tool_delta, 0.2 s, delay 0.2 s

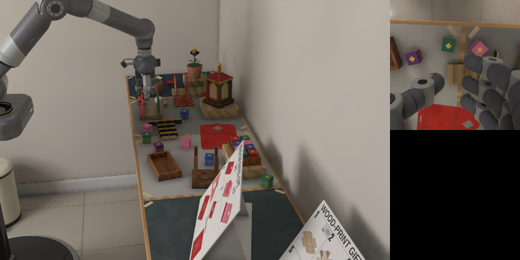R -214 850 2064, -1 100 2, -15 -2 99, 22, tips 0 -26 176, 30 19 178, 0 19 178, -30 19 178. Base. Camera 1087, 0 45 89, 100 0 0

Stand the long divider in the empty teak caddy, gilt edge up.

R465587515499499497481t500517495i500492498m500492498r500492498
